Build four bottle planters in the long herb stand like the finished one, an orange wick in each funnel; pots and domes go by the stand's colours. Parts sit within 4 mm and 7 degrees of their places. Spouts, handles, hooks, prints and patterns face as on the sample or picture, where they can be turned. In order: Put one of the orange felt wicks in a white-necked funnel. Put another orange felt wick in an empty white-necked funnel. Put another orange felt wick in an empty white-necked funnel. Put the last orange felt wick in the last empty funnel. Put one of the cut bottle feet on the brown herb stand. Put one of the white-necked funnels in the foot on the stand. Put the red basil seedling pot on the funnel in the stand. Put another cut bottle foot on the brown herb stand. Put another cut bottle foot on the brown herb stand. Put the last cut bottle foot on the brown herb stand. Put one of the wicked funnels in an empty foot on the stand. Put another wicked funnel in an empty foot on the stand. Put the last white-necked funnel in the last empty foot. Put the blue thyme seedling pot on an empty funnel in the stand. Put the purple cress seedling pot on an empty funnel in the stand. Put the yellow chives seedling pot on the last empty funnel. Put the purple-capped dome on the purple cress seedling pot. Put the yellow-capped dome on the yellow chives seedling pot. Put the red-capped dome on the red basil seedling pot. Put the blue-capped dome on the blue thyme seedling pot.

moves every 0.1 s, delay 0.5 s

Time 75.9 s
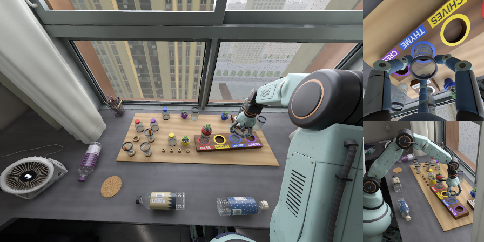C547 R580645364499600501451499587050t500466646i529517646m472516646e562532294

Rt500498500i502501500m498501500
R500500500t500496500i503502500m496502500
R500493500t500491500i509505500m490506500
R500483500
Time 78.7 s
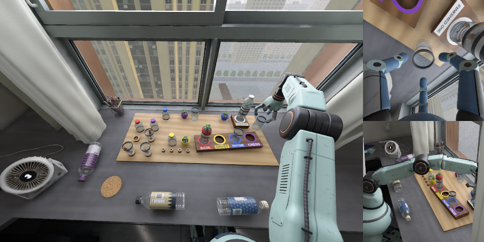C547 R627639392503600506490494599072t500456647i538522647m462522646e587568310

R500507500
hold
R500500500
hold
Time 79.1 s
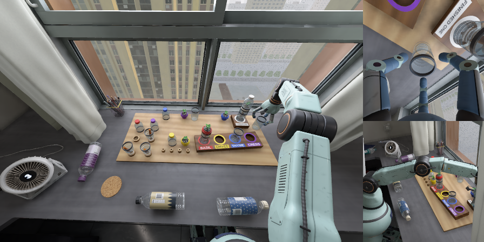C547 R627647392503600506490494599072t500456647i538522647m462522646e587571311

Rt500506500i495497500m505497500
Rt500512500i490494500m510494500
Rt500512500i490494500m510494500
Rt500502499i497498499m503498499
Rt500504499i494497499m506497499
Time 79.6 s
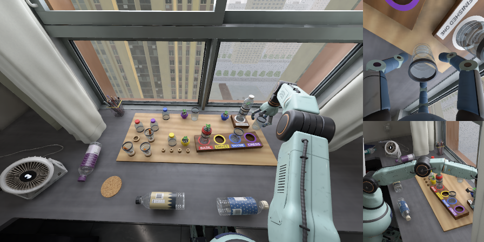C547 R627650392503600506490494599072t500456647i538522647m462522646e587572311

Ri494497498
R500499500m506497499
R500493500i495497499
R499486499
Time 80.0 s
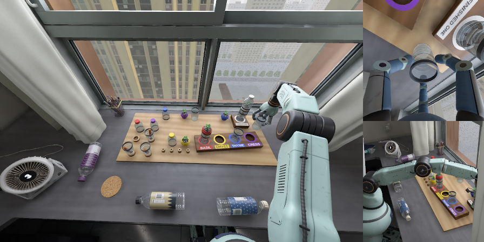C547 R627650392503600506490494599053t500466647i530517647m469517647e587572311

R495477495
R490472489
R482472479
R474479470
R468486464
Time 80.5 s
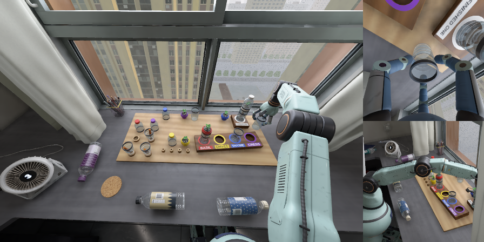C547 R627649392503600506490494599052t500467646i529517646m470517646e587571311

R467494463
R471502466
R475507471
R483510480
